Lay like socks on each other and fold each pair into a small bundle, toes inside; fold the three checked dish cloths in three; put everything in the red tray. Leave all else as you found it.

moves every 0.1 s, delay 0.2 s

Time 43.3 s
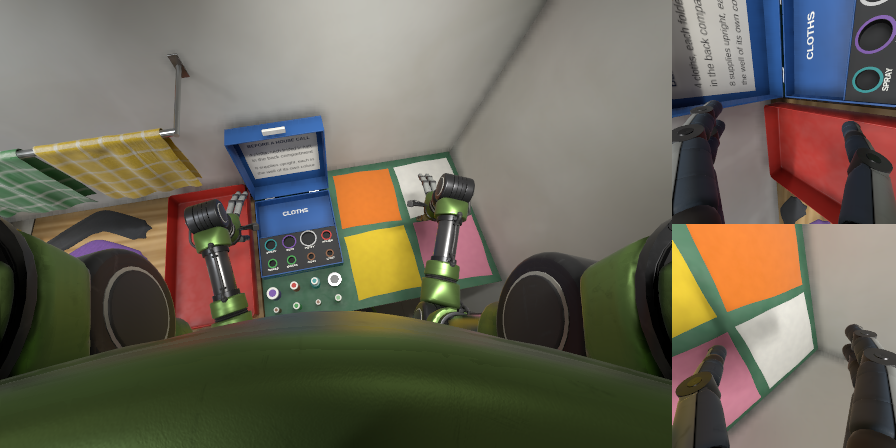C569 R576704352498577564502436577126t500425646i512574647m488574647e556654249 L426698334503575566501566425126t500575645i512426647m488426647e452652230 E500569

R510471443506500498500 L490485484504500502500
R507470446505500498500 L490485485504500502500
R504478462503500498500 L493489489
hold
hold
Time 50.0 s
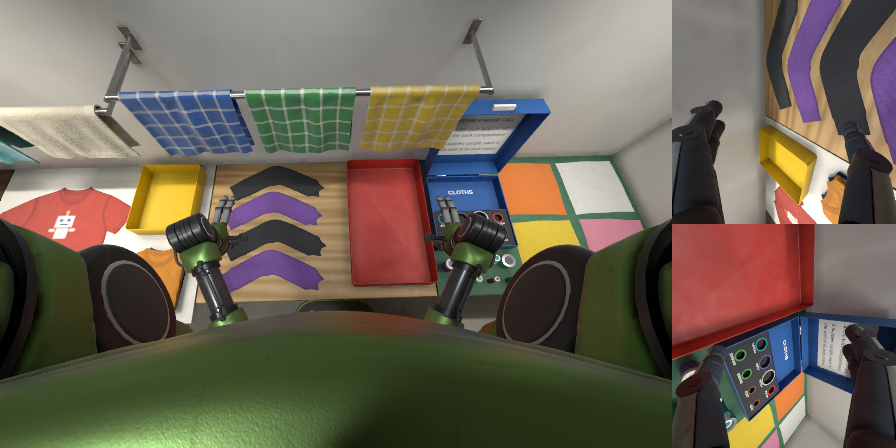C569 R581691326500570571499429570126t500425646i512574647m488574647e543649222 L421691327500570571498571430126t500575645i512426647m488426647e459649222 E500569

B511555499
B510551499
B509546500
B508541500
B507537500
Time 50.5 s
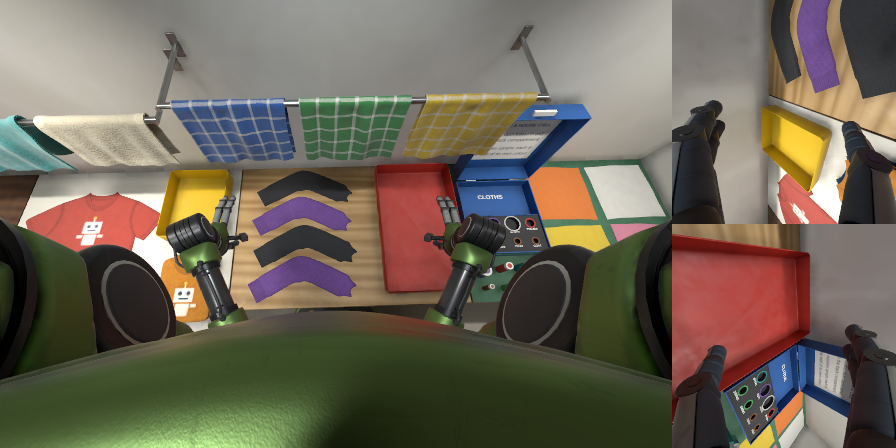C569 R582691326500570571499429570126t500425646i512574647m488574647e543649222 L422691326501570571498571430126t500575645i512426647m488426647e460649222 E500569

B506532500
B505527500
B504521500
B503515500
B502509500
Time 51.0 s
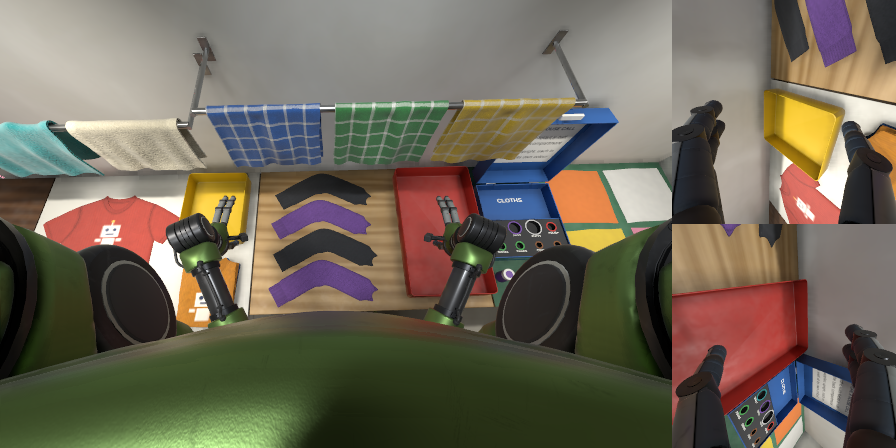C569 R582691326500570571499429570126t500425646i512574647m488574647e544649222 L422691327501570571499571430126t500575645i512426647m488426647e460649222 E500569

hold
hold
hold
hold
hold
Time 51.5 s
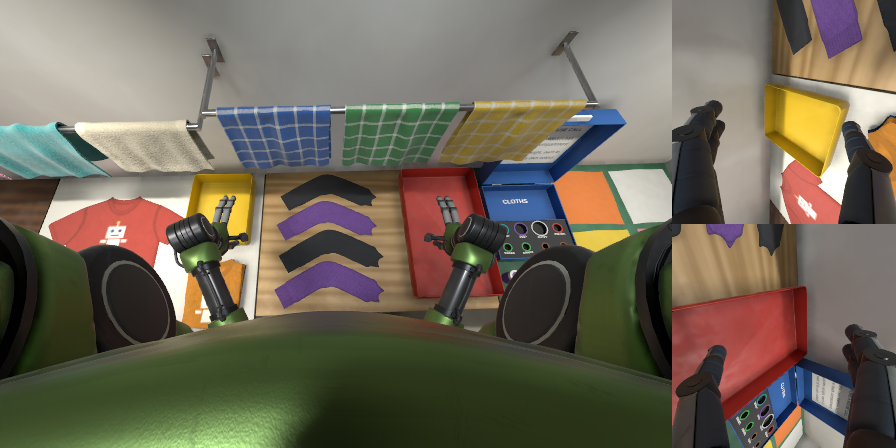C569 R582691326500570571499429570126t500425646i512574647m488574647e543649222 L422691327500570571498571430126t500575645i512426647m488426647e460649222 E500569

hold
R492503502498506501500t500503500i500498500m500498500 L503503502498494498500t500497500i500503500m500503500
R487506505496512503500t500506502i500496501m500496501 L508506504496487496500t500494503i500505502m500505502
R482509507494517505500t500503500i500497500m500497500 L513508505494482495500t500497500i500503500m500503500
R482509508494518506500t500504501i500497501m500497501 L513509505494481495500t500496501i500503501m500503501
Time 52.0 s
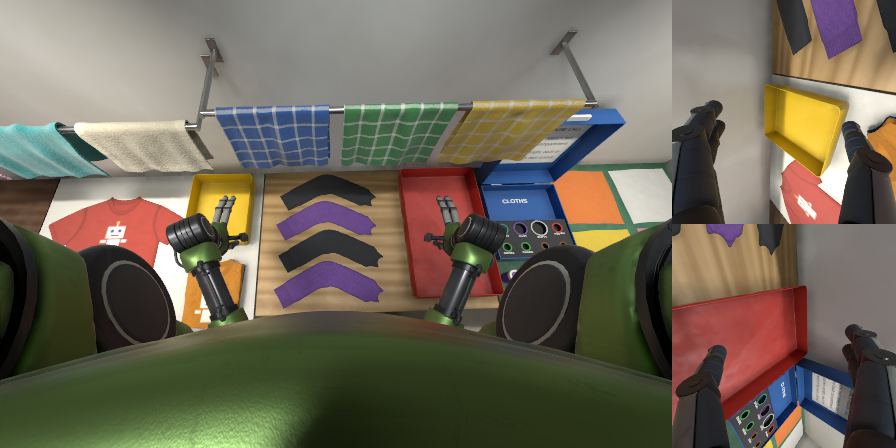C569 R581691326501570571500429570126t500426646i512573647m488573647e543649222 L422691327500571571500571429126t500574646i512427647m488427647e459649222 E500569

R481509508494518506500t500514503i500489503m500489503 L513509505494481495500t500486503i500511503m500511503
R481509508494518505500t500503499i500497499m500497499 L512510506494481495500t500498499i500503499m500503499
R480509507493518505500 L512509506494482494500t500500498
R481509507493518505500t500497497i500501498m500501498 L512509506494482494500t500503497i500502498m500502498
R481509508493518506500t500502499i500498499m500498499 L513509506494482494500t500499499i500502499m500502499
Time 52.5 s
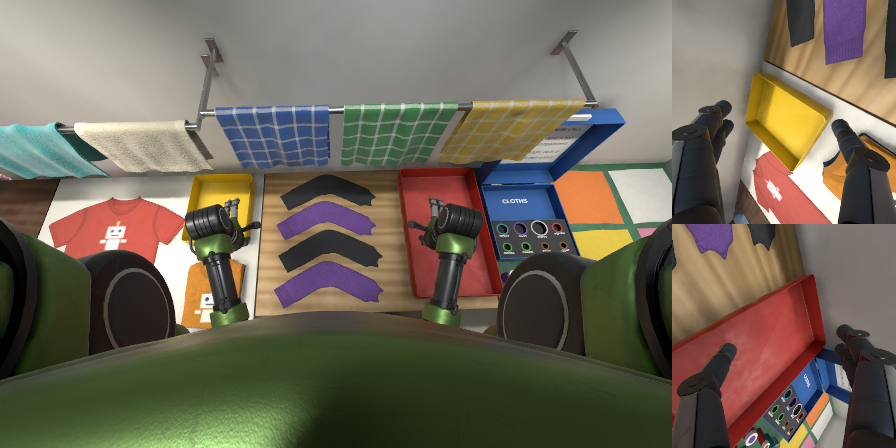C569 R573695329513577562524436573109t500438648i512564649m488564649e550650224 L426695329486577562525564427110t500563648i512436649m488436649e453650225 E500569

R482509508494518505500t500504500i500496500m500496500 L512509506494481495500t500496500i500504500m500504500
R481509508494518506500t500505500i500496500m500496500 L512509506493481494500t500496500i500504500m500504500
R481509508494518505500t500505500i500496500m500496500 L512509506494481494500t500496500i500504500m500504500
R481509508494518506500t500504500i500496500m500496500 L512509506494481494500t500496500i500504500m500504500
R481509508494518505500t500504500i500496500m500496500 L512509505494481495500t500496500i500504500m500504500
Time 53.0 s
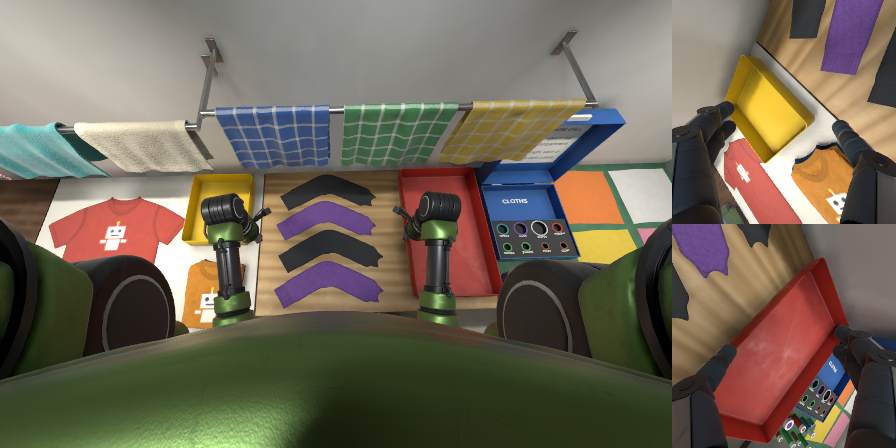C569 R565699333523584549549446569107t500438646i512562647m488562647e555652232 L432699331477584550550554432107t500563646i512439647m488439647e449652231 E500569

R482509507494518506500t500505500i500495500m500495500 L512508506494481495500t500496500i500504500m500504500
R482508507494518505500i500495500m500495500 L512509506494482494500t500493500i500504500m500504500
R482508507494518506500t500505500i500495500m500495500 L512509506494482494500t500496500i500504500m500504500
R482509508494518505500t500505500i500495500m500495500 L511509506494481494500t500493500i500504500m500504500
R482509508494518506500t500505500i500495500m500495500 L511508506494481495500t500496500i500504500m500504500
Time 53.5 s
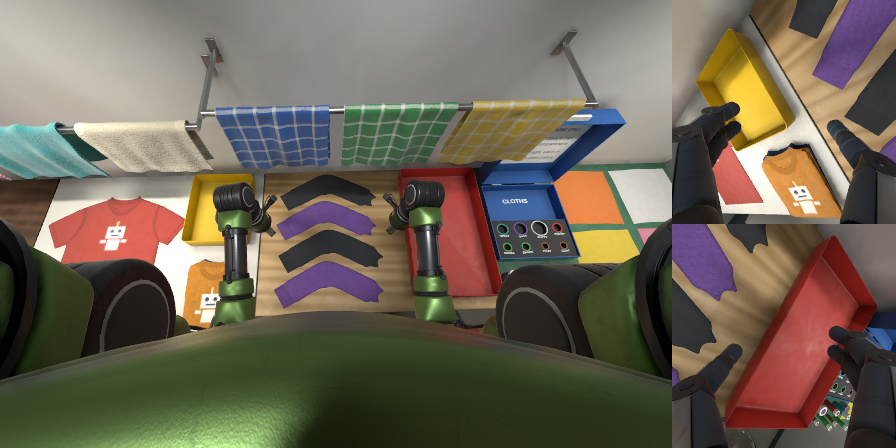C569 R557704336527590534570457557094t500445646i512556647m488556647e556654241 L437704334472590534572543445095t500557646i512445647m488445647e447653239 E500569

R482509508494518505500t500505500i500495500m500495500 L512509506494481494500t500496500i500504500m500504500
R482509507494518506500t500505500i500495500m500495500 L512509506494481494500t500496500i500504500m500504500
R482509508494518506500t500505500i500495500m500495500 L511509506494481494500t500496500i500508500m500508500
R482509507494518506500t500505500i500495500m500495500 L511509505494481495500t500496500i500505500m500505500
R482510508494518505500t500505500i500495500m500495500 L511510506495482495500t500496500i500505500m500505500
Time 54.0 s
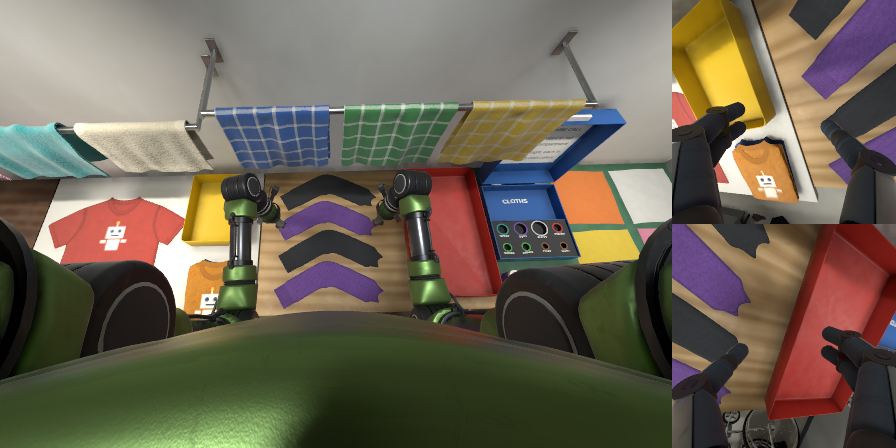C569 R549708339528594518586467539080t500452646i512549647m488549647e556654250 L442708336472595517588532465083t500550646i512450647m488450647e446654247 E500569

R483514508496518506500t500505500i500495500m500495500 L510515505497482494500t500496500i500505500m500505500
R485520507498518507500t500505500i500495500m500495500 L509520505499481493500t500496500
R486524507501518507500t500504500i500495500m500495500 L508524505501481493500t500496500i500505500m500505500
R487525507501518507500t500505500i500496500m500496500 L508525505501481493500t500495500i500505500m500505500
R486525507502518507500t500515498i500488499m500488499 L508525505502481493500t500495500i500505500m500505500
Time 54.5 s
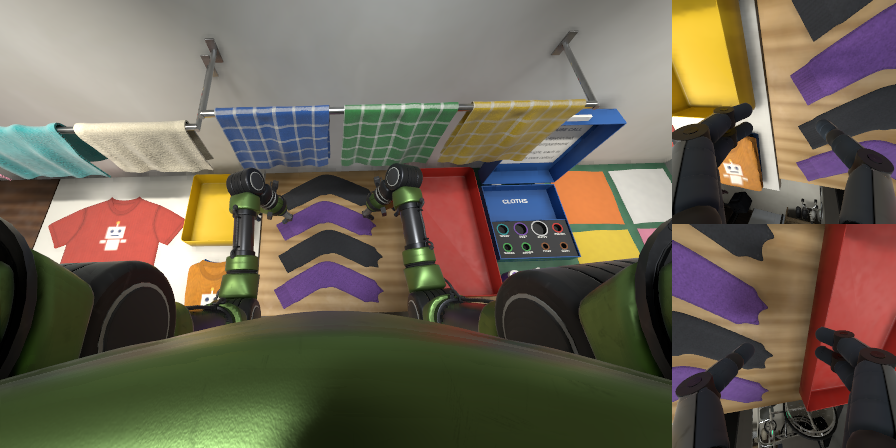C569 R542714342522597504596478516066t500459646i512542647m488542647e555654257 L447714339478597503597523489069t500544646i512458647m488458647e446654252 E500569

R486525507501518507500t500504500i500495500m500495500 L508525505502481493500t500495500i500505500m500505500
R486526507501518507500t500506499i500494499m500494499 L507525505502481493500t500498500i500501500m500501500
R486526508501518507500t500498500i500501500m500501500 L507525505502481493500t500491498i500507499m500507499
R486525508502518507500t500498500i500499500m500499500 L508525505502481493500t500497500i500504500m500504500
R487525507502518507500t500499501i500498501m500498501 L508526505502481493500t500493499i500506499m500506499
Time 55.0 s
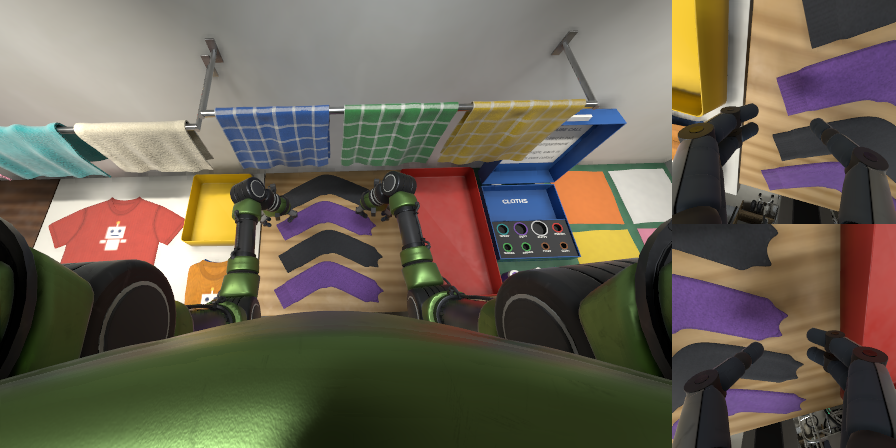C569 R535725346513599500599487489047t500468645i512533646m488533646e555653259 L450725341487599500598512518056t500538646i512464647m488464647e446654253 E500569

R487525506502518507500t500504500i500497500m500497500 L508526505502481493500t500485497i500512498m500512498
R487524506501517507500t500501500i500498500m500498500 L507524505502482494500t500496500i500503500m500503500
R491517504501512505500 L505516503501487496500t500503501i500498501m500498501
R495508502
hold
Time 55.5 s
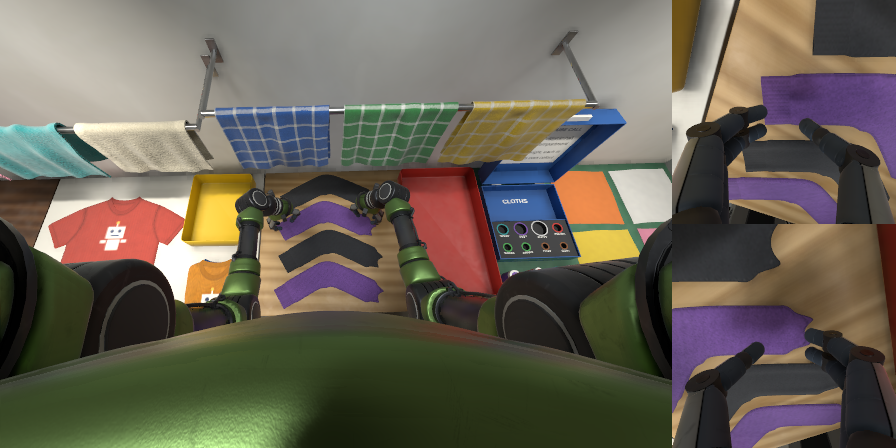C569 R529737349502600499593498462043t500470645i512530646m488530646e555653262 L454737344498600499589502545032t500524644i512475645m488475645e445654254 E500569

hold
hold
hold
hold
hold
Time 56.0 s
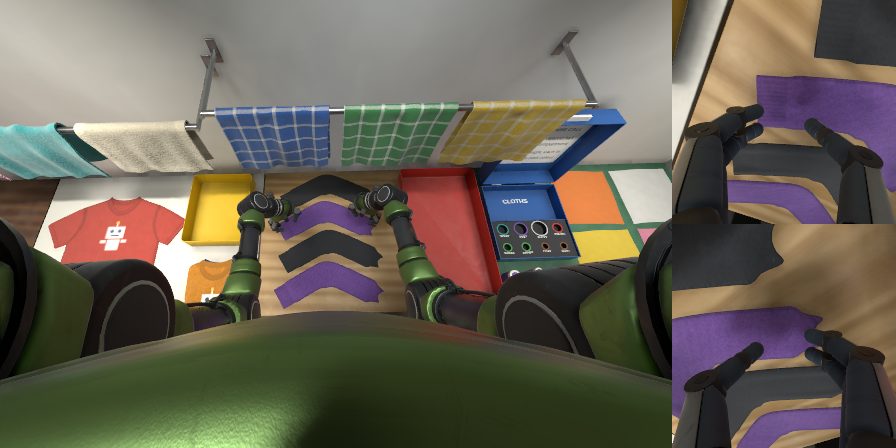C569 R528739350500600500591500457045t500468645i512530646m488530646e554653262 L454739344500600500587500550045t500532645i512470647m488470647e445654254 E500569

L501499500
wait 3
R500509498 L500509499
R500518497 L500518499
R499525496 L500526499
R499525496 L500525499
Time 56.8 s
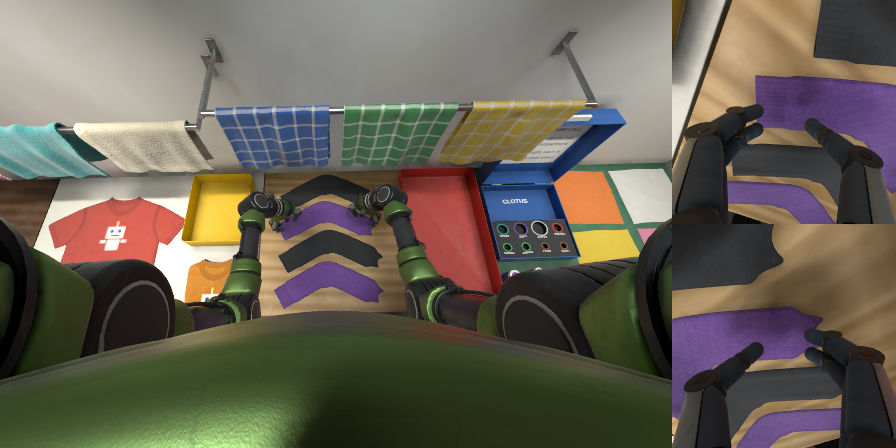C569 R528740350500600500591500458045t500468645i512530646m488530646e554653263 L455740345500600500587500550045t500532645i512470647m488470647e445654255 E500569

R499517497 L500518499
R500508498
hold
hold
hold
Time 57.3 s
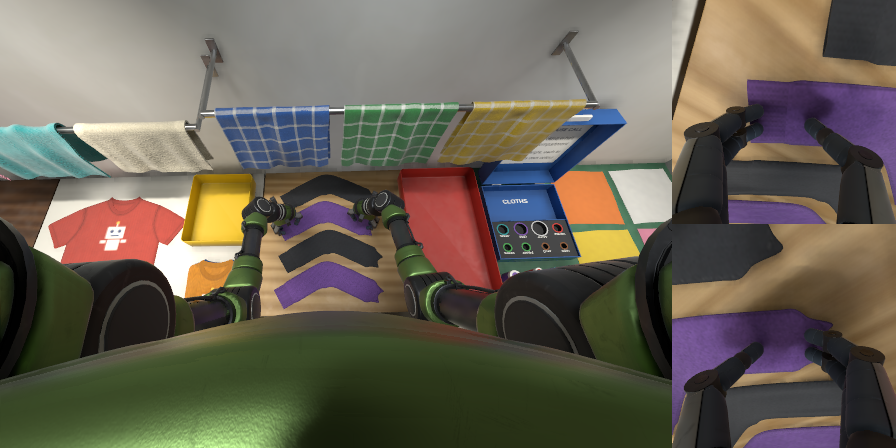C569 R528748349500600500591500458045t500468645i512530646m488530646e554652265 L455748344500600500587500550045t500532645i512470647m488470647e445653259 E500569

hold
R500501500 L501501500
R500502500 L501502500
R500503499 L500503499
R500503499 L500502499
R500503499 L500502499
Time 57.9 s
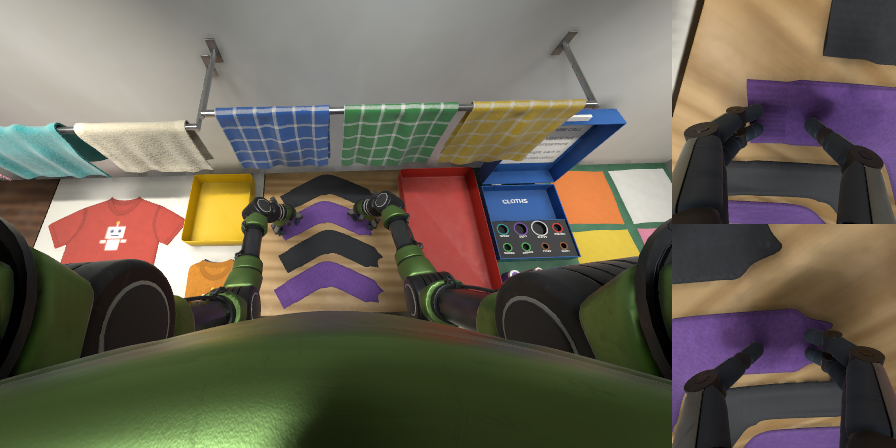C569 R528749349500600500591500458045t500468645i512530646m488530646e554652266 L455749344500600500587500550045t500532645i512470647m488470647e445653259 E500569

R500502499 L500503499
R500503499 L500503499
L500503499
R500503499
Rt500500501 L500503499500500499500
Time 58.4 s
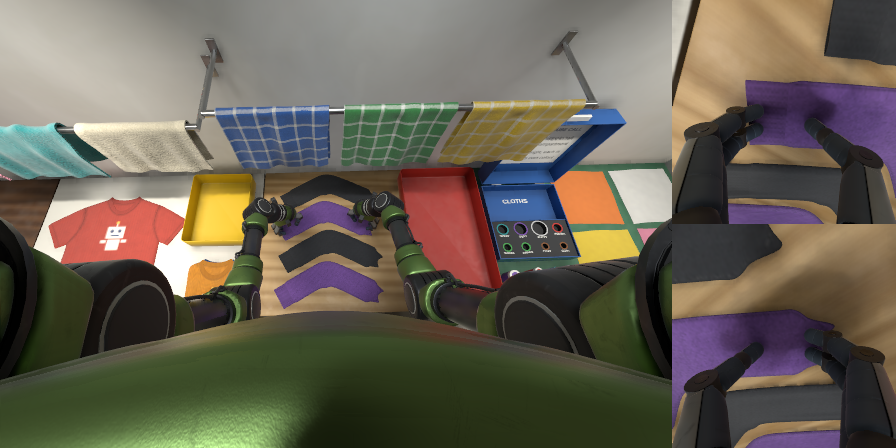C569 R528750349500600500591500458045t500469645i512530646m488530646e554652267 L455750345500600500587500550045t500532645i512470647m488470647e445653260 E500569

Rm500500501
Ri500500501
hold
Rt500502500i500498500m500497500
R500502499t500507498i500495499m500495499 L501503499t500492498i500506499m500506499
R499502500t500515496i500489498m500489498 L502502500t500483495i500513497m500513497
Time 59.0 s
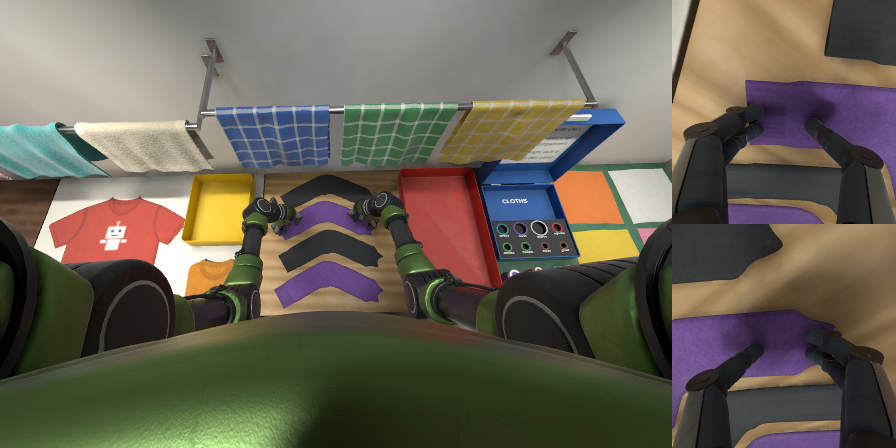C569 R528750350500600500591500458044t500469646i512530647m488531647e554652268 L455750345500600500587500550045t500532645i512470646m488470646e445653261 E500569

R498501500t500525491i500482495m500482495 L503502500t500474491i500521495m500520495
R497501500t500527489i500478493m500478493 L503501501t500473489i500522493m500522493
R497501500t500519492i500483495m500483495 L503500500t500482493i500517495m500517495
R497500500t500506500i500492499m500492499 L503500500t500494500i500508499m500508499
R498500500t500498504i500499502m500499502 L503501500t500503505i500500503m500500503
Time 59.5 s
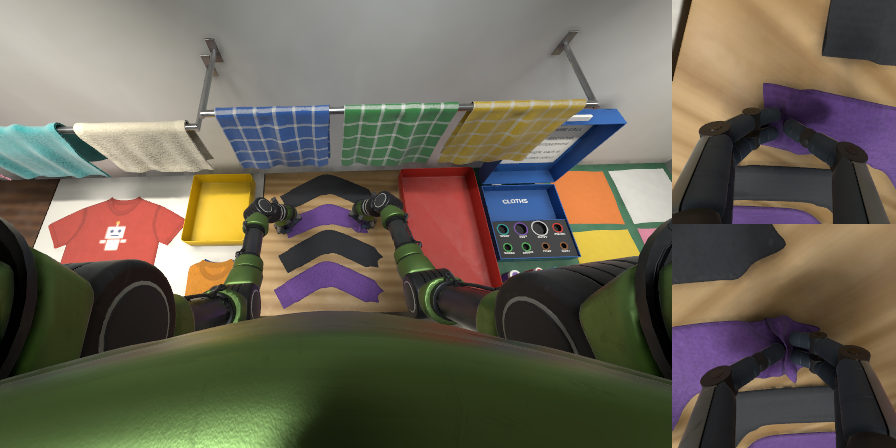C569 R527750349500600500591500458000t500495637i512511641m488511641e554652267 L455750345500600500587500550000t500504636i512491641m488490641e445653260 E500569

R498501500t500497504i500500502m500500502 L502502500t500505505i500498503m500498503
R498502500t500494504i500502502m500502502 L502502501t500507504i500496502m500496502
R497503501t500492504i500505502m500504502 L502503501t500510505i500494503m500494503
R497503501t500490504i500507503m500506503 L503503501t500511505i500491504m500492504
R497503500t500493503i500505503m500506503 Lt500508504i500494503m500494503
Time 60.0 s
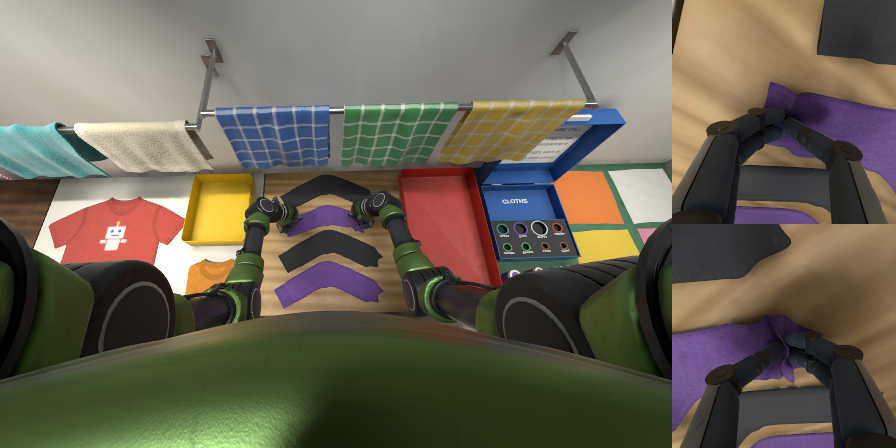C569 R526751350500600500591500458002t500491642i512510644m488511644e553652269 L456751346500600500587500550000t500508641i512491643m488491643e445653262 E500569

R498503500t500500501i500500501m500501501 L502503500t500502501i500498501m500498501
R498503500t500508497i500494498m500494498 L502503500t500495498i500503499m500503499
R497503500t500518492i500486495m500487495 L503503501t500487494i500510496m500510496
R497502500t500523487i500481492m500481492 Lt500480489i500517493m500517493
R497501500t500519489i500484493 L502501501t500481489i500516493m500516493
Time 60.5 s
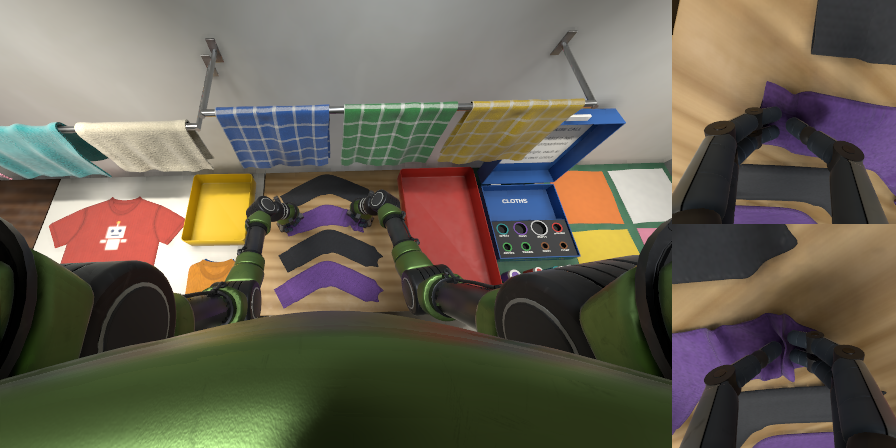C569 R525751351500600500591500458002t500491642i512511644m488511644e553651270 L458750347500600500587500550003t500509642i512490644m488489644e445653263 E500569

R498501499 L502500500t500485492
R498501499i500485493m500485493 L503501500i500513494m500512495
R498501499t500518489 L503501500i500514494
R498502500 L502502500t500486492m500513495
Li500515494m500513494
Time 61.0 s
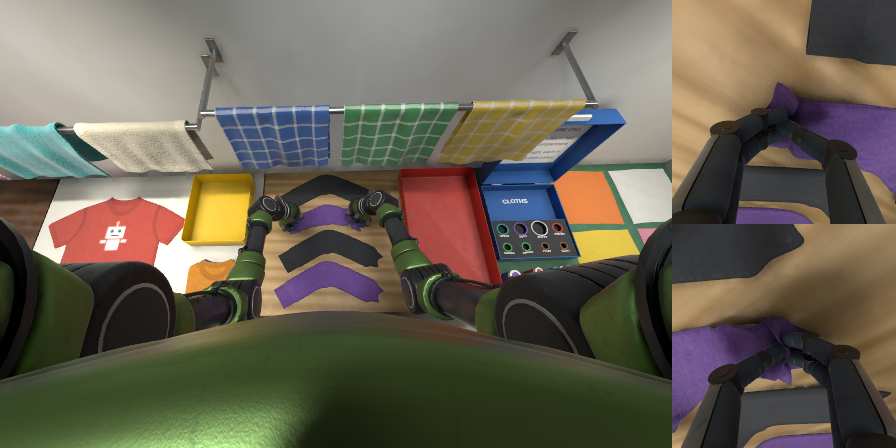C569 R524751351500600500591500458000t500495641i512507643m488508643e553651270 L459751347500600500587500550000t500501639i512495642m488496642e445653263 E500569

Lt500485491
R500502499 Li500515493m500513493
Lt500484491
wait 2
Li500515493
Lt500484490m500514493
R500499499 L500499499
R500492499 L500492499
R500485499 L500485499
R500479499m500485494 L500480499i500515492m500514493
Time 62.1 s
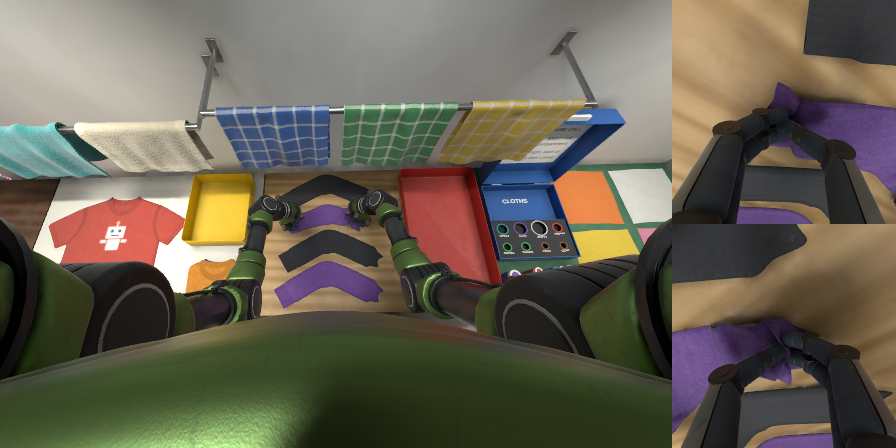C569 R523751352500600500591500458000t500495641i512507643m488508643e552651271 L459751348500600500587500550000t500501640i512496643m488497643e445653263 E500569

R501476497 L500476497
R501474494 L500474495
R501472493t500519489i500484493m500485493 L500472494i500514493
R501471492 L499472492
R501471493 L499471492
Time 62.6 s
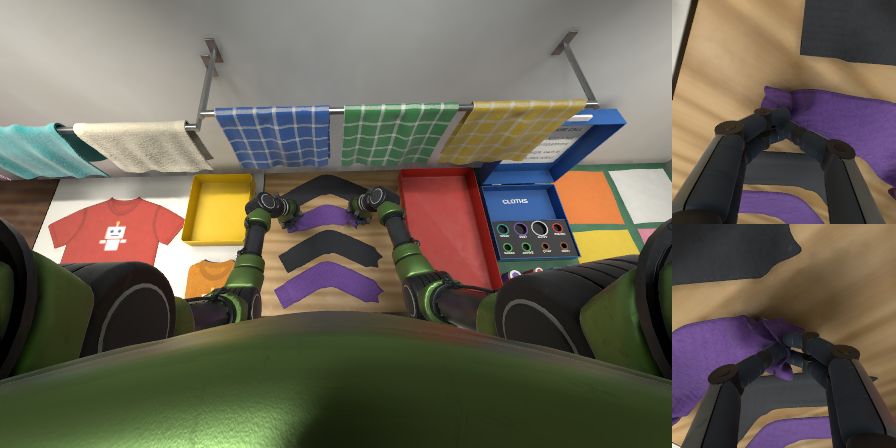C569 R523743351500600500591500458000t500495641i512507643m488507643e553652265 L459743347500600500587500550000t500500640i512498643m488498643e446653258 E500569

R502471492 L499471492t500484490
R501471492 L499471493
R501471492 L499471492
R501476493 L499475493i500514492
R501485495 L500484495
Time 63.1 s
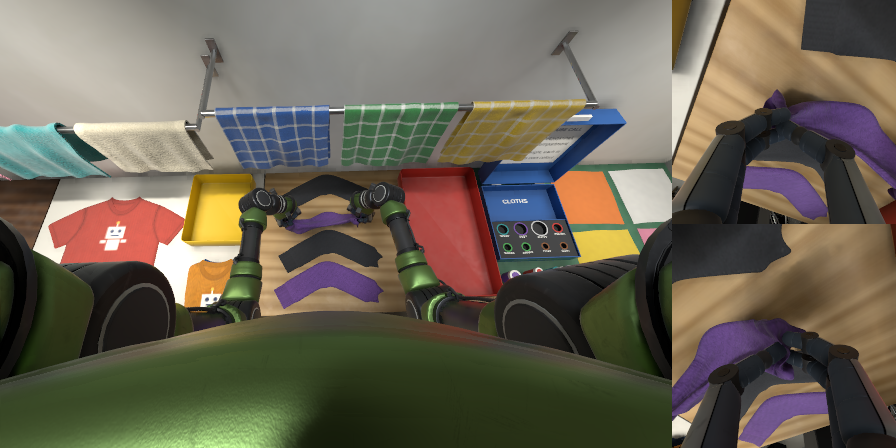C569 R524730348500600500591500458000t500495641i512507643m488507643e555654257 L458730344501600500587500550000t500500639i512498643m488498643e446654251 E500569

hold
hold
hold
hold
hold
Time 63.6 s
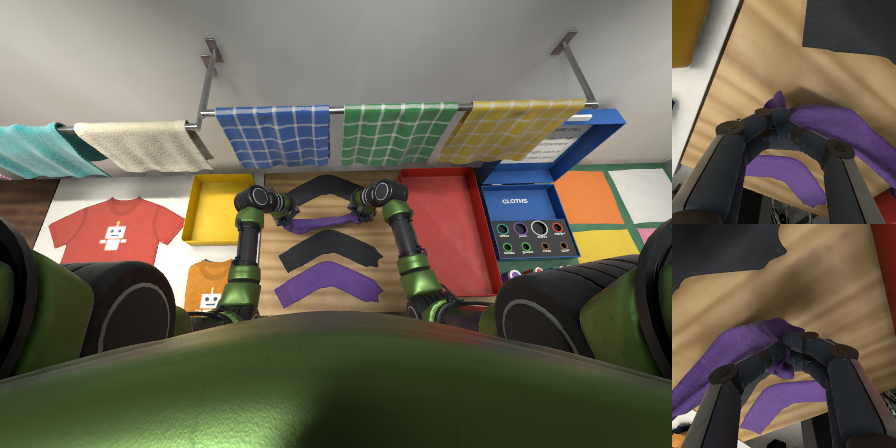C569 R524724346500600500591500458000t500495641i512507643m488507643e555654255 L458724342501600500587500550000t500500639i512498643m488498643e446654248 E500569

hold
hold
hold
hold
hold
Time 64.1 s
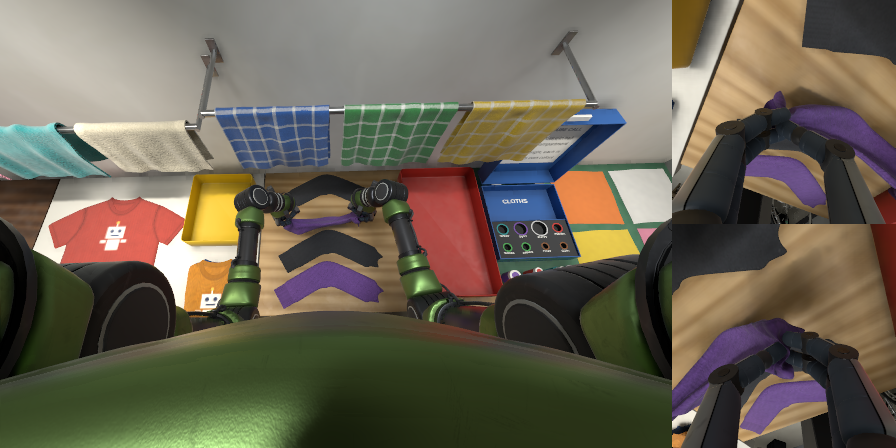C569 R524724346500600500591500458000t500495641i512507643m488507643e555654255 L458724342501600500587500550000t500500639i512498643m488498643e446654248 E500569

hold
hold
R500499499
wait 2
R503491496 L498492496
R505483494 L495483494
R508477491 L493477492
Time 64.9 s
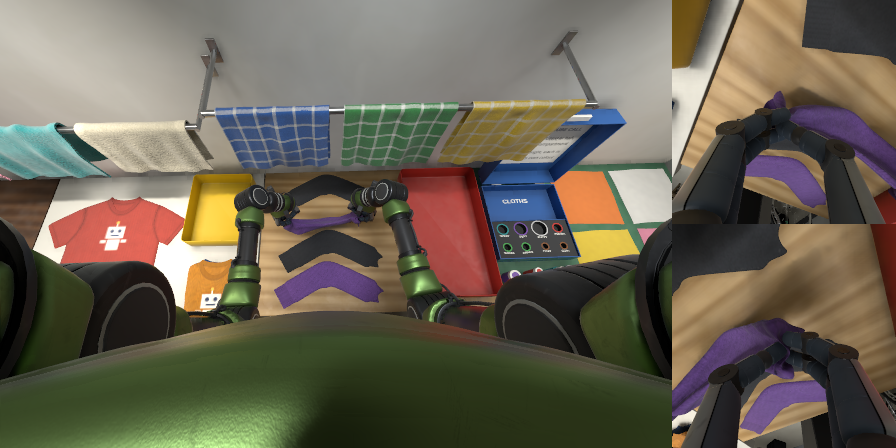C569 R524724346500600500591500458000t500495641i512507643m488507643e555654255 L458724342501600500587500550000t500500639i512498643m488498643e446654248 E500569

R508475491 L493475491
R508475490 L494476491m500514493
R508476489 L494477490
R506483484 L495484485
R505491478 L496492477
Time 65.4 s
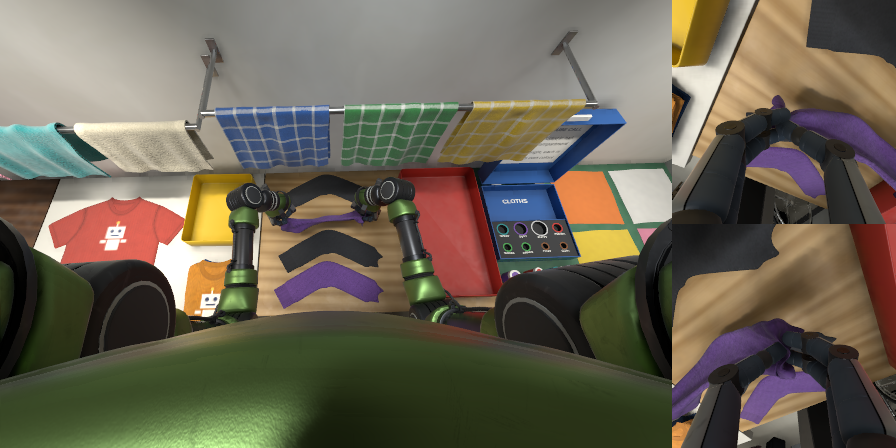C569 R527715343500600500591500458000t500495641i512507643m488507643e556654250 L456715340501600500587499550000t500500639i512498643m488498643e446654245 E500569

R503498472 L498497472m500514492
R503499470 L498499470
R502500474 L499499475t500507507i500498504m500498504
R502500484 L499500484
Lt500505505
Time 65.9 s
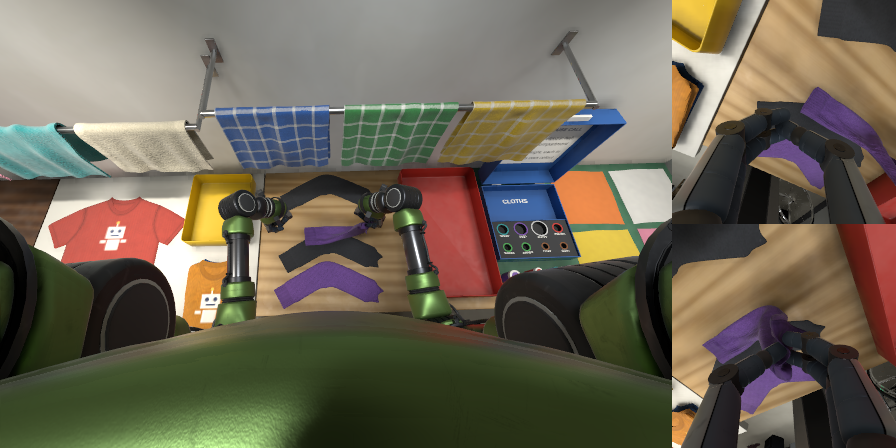C569 R529711334500600500591500458000t500495641i512507643m488507643e557654241 L454711331501600500587499550000t500500639i512498643m488498643e447653236 E500569

Lt500495498i500506497m500506497
Lt500497499i500504498m500504498
Lt500501500i500501499m500501499
Lt500501501m500501500
R501499499 L501499499
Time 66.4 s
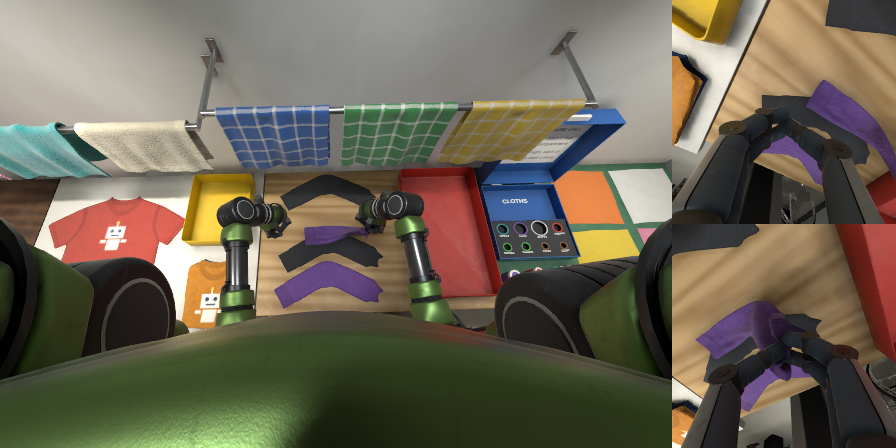C569 R529711331500600500591500458000t500495641i512507643m488507643e558653238 L454711327501600500587500550000t500503644i512497646m488497646e448652232 E500569

R504498504502499500500 L507502501500502500500t500502501i500499500m500499500
R507498510504498500500 L514504505500505500500t500504501i500497500m500497500
R510497515506498500500 L520506507500507500500t500512501i500489500m500489500
R511497516506498500500 L522507509500508500500t500506501i500496500m500496500
R512497516506498499500 L522507508501507500500t500511500i500490500m500490500
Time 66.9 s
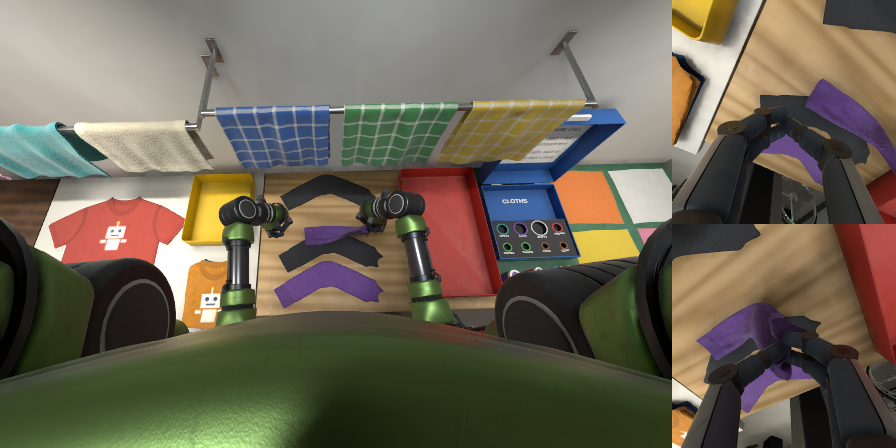C569 R530711332500600502591501459000t500495641i512507643m488507643e558653239 L456712328500600500588500548000t500504645i512495647m488495647e447653234 E500569

R512497516506498499500m500485493 L522507508501507500500t500503500i500497500m500497500
R512497515506498499500 L521506508501507500500t500510500i500490500m500490500
R511497515506498500500 L521506507500507500500t500503500i500496500m500496500
R511497515506497500500t500520488 L521506507500507500500t500509500i500490500m500490500
R511498516506497500500 L522506508500507500500t500503500i500497500m500496500
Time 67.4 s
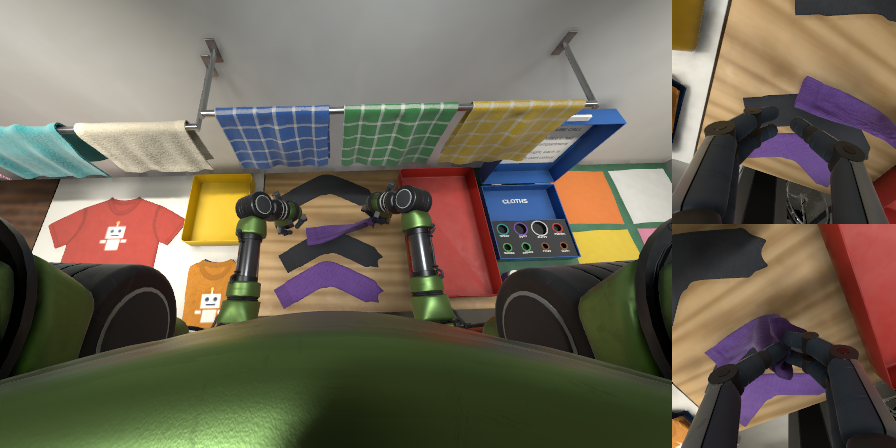C569 R535710339500599510592504461000t500494641i512507643m488507644e557654241 L465715332500600500592500538014t500516646i512485647m488485647e445653239 E500569

R512497516506497499500 L522507508500508500500t500509500i500491500m500491500
R512497515506498499500 L522507508500508499500t500503500i500497500m500497500
R513497512506498499500 L523507507500506499500t500508500i500492500m500493500
R514498509505498500500 L524507506500505499500t500503500i500497500m500497500
R515498507504498500500 L526507505500504500500t500506500i500493500m500493500
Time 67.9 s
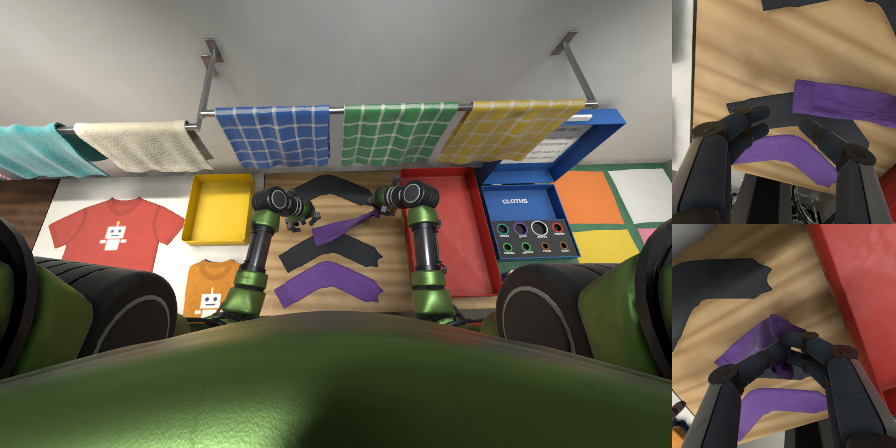C569 R540709347500598519594506466000t500494641i512507643m488507644e556654244 L474718335500600500596500527034t500526646i512475647m488475647e445654245 E500569

R516497507504498499500 L527507505500504500500t500503500i500497500m500497500
R517497507504498499500 L527507506500504500500t500506500i500494500m500494500
R517497507505498499500 L526508505500504500500t500503500i500497500m500497500
R516498507504498499500 L526508505501504500500t500505500i500495500m500495500
R516498507504498499500 L526508505501504499500
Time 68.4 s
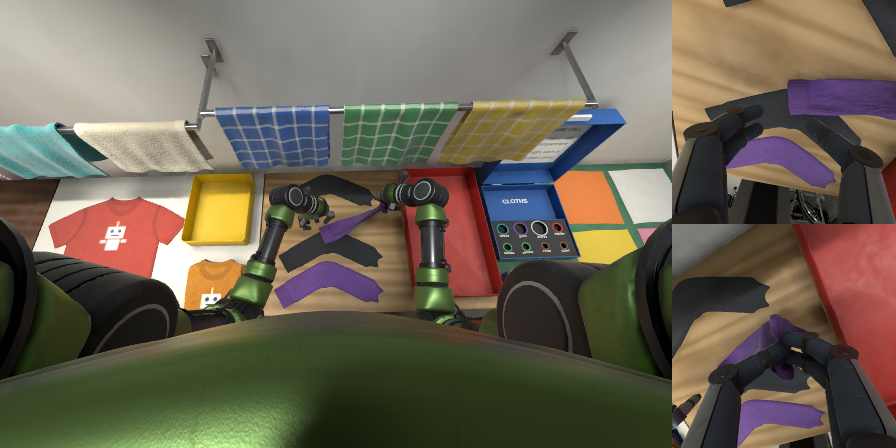C569 R547708351500597525595508469000t500495641i512507643m488507644e556654245 L486722338500600499598500521047t500533646i512469647m488469647e447654252 E500569

R516497507504498499500 L527507506501504499500t500505500i500495500m500495500
R516497506504498500500 L527507505500504499500
R516497506504498500500 L527507505500504500500t500505500i500495500m500495500
R516498507504498499500 L526507505500504500500
R516498507505498499500 L526507506500505500500t500504500i500495500m500495500
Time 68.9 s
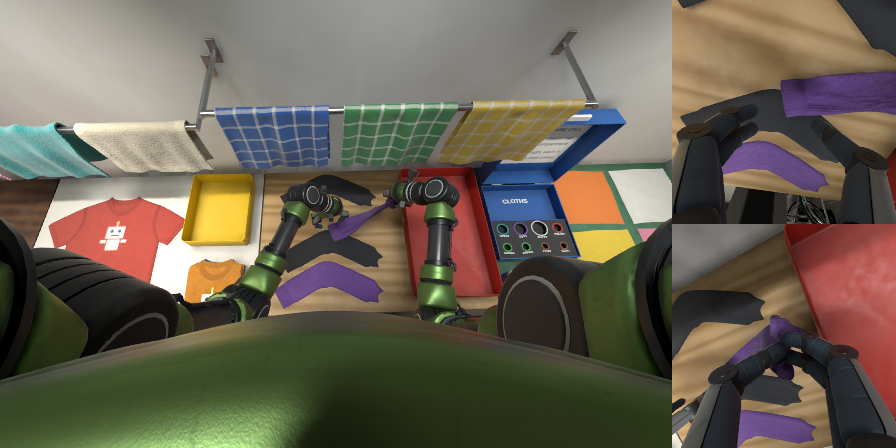C569 R554707354500595531596509472000t500495641i512507643m488507644e556654247 L497725341500600500599500515059t500539646i512463647m488463647e450653259 E500569

R515498507 L525507505
R511498504503499499500 L517505503500503499500
hold
R501499499501500500500
hold
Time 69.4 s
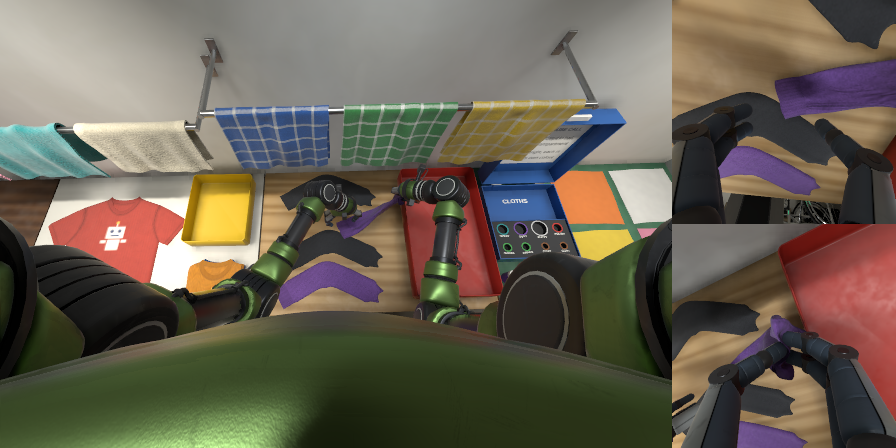C569 R561707358500593537596510475000t500495641i512507643m488507644e556654249 L508729343500600500600500509069t500543646i512457647m488458647e454652266 E500569

hold
hold
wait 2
R499499499
L499499499
hold
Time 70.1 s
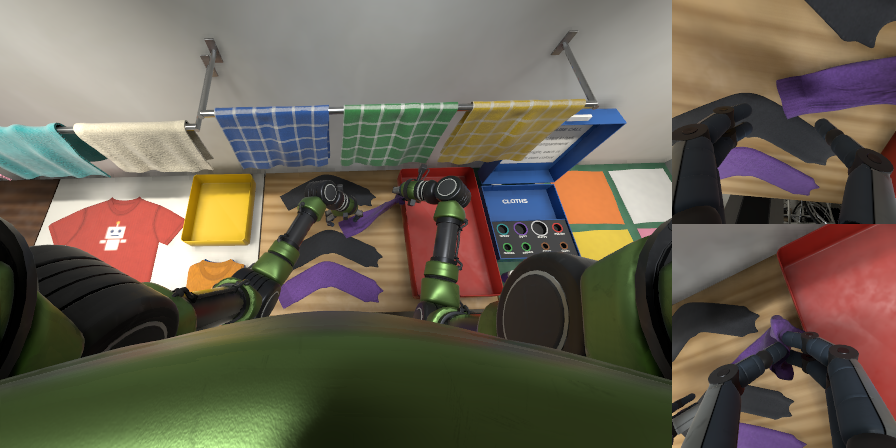C569 R561707358500593537596510476000t500495641i512507643m488507644e556654249 L508729343500600500600500508069t500543646i512457647m488457647e454652266 E500569

R499499499
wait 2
L508508503500494501500
L516515506500488502500
L523521508500483502500
L525523508500482502500
L525523509500481502500
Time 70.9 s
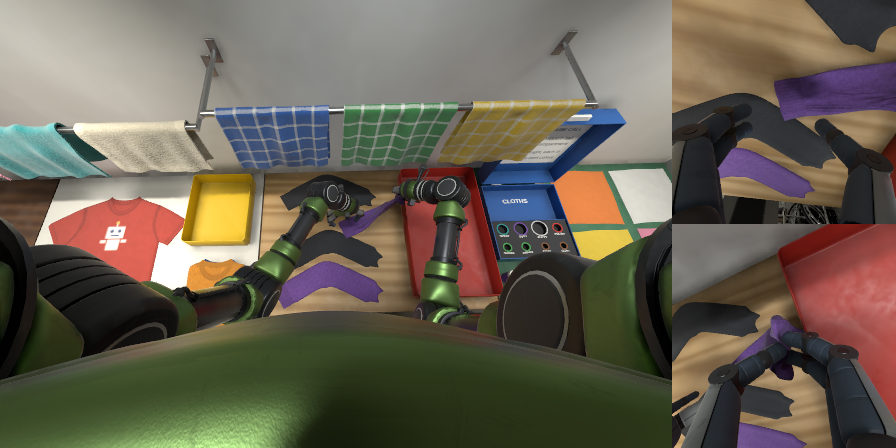C569 R561706358500593537596510476000t500495641i512507643m488507644e556654249 L511731344499600500599501514069t500543646i512457647m488457647e456651268 E500569

L523523508500482502500
L516521505500488501500
L508520502
L501519500
L499517499
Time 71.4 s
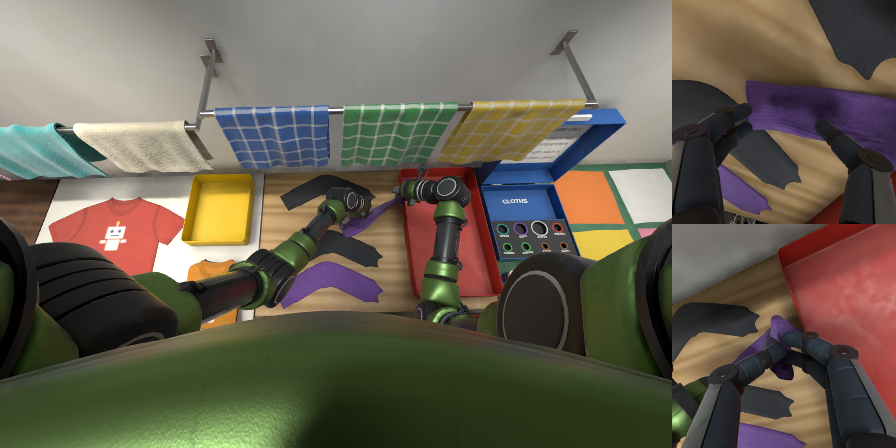C569 R561706358500593537596510476000t500495641i512507643m488507644e556654249 L521741348496600498592504539069t500543646i512457647m488457647e464648276 E500569

L498512499
hold
hold
hold
hold
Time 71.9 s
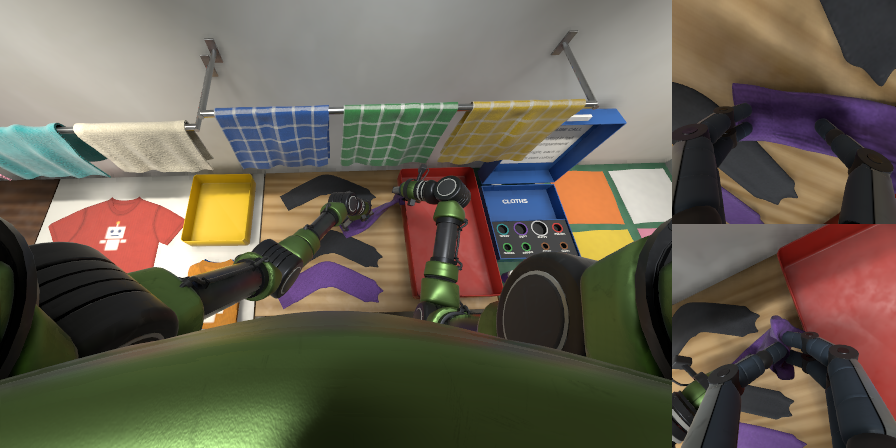C569 R561706358500593537596510476000t500495641i512507643m488507644e556654249 L521748348496600498592504540069t500544646i512457647m488457647e467646281 E500569

hold
L499501499
L499502499
L499503499
L500503499
L499503499
L499503499
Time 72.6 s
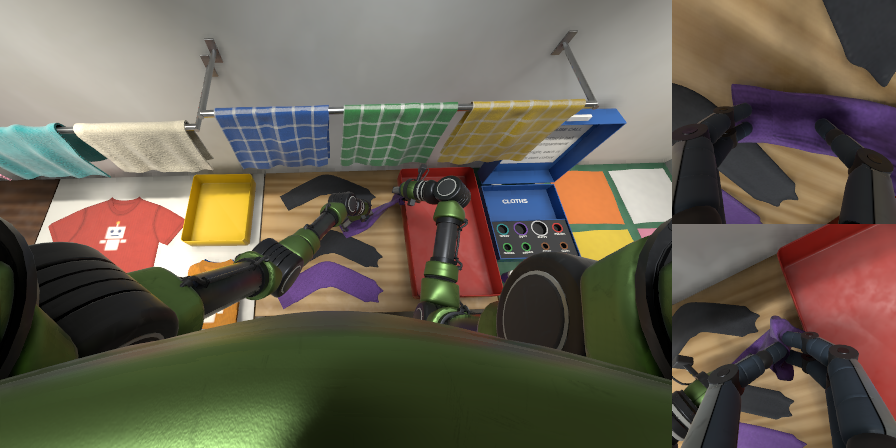C569 R561706358500593537596510476000t500495641i512507643m488507644e556654249 L521749348497600498592504540069t500544646i512457647m488457647e467646281 E500569

L499503499t500501500
hold
Lt500501500
hold
hold
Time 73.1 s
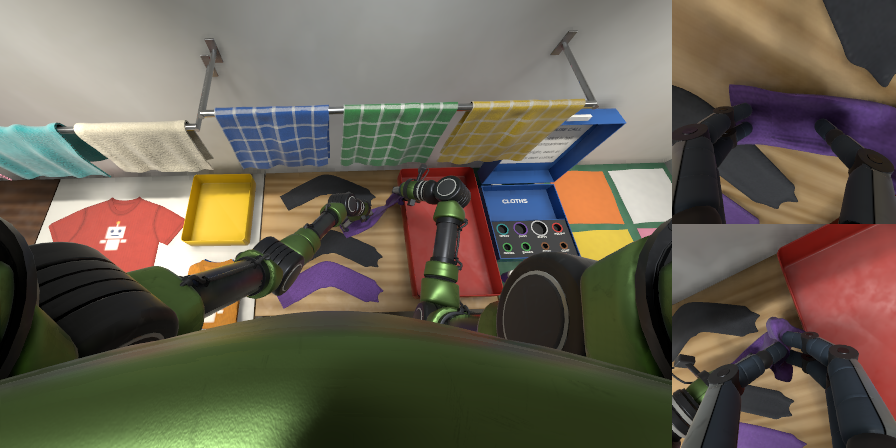C569 R561706358500593537596510476000t500495641i512507643m488507644e556654249 L521750349497600499592503540069t500543645i512457647m488457647e467645282 E500569

Lt500499500i500501500m500501500
Lt500492500i500506500m500506500
Lt500486499i500511499m500510499
Lt500484498i500512499m500512499
Lt500486498i500511499m500511499
Lm500508499
Lt500496500
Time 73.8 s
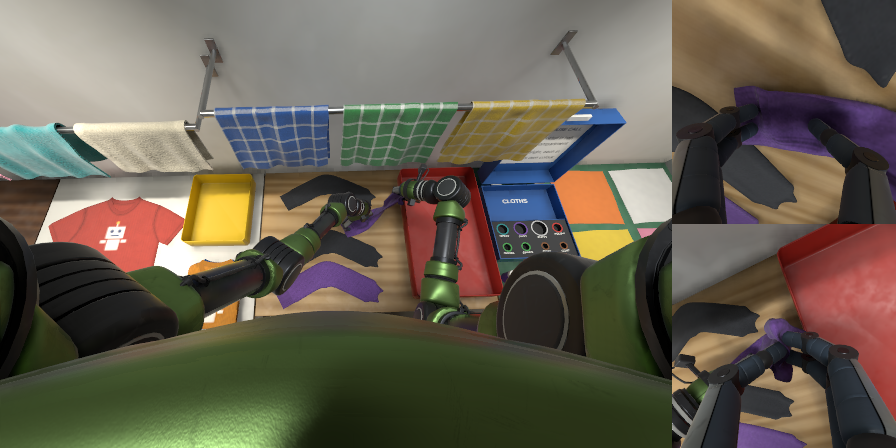C569 R561707358500593537596510476000t500495641i512507643m488507644e556654249 L521750349497600499592503540050t500533644i512466646m488465646e467645282 E500569

L498501498t500502501i500499500m500499500
Lt500508502i500495501m500494501
Lt500511502i500492501m500492501
Lt500512502
Lt500511502
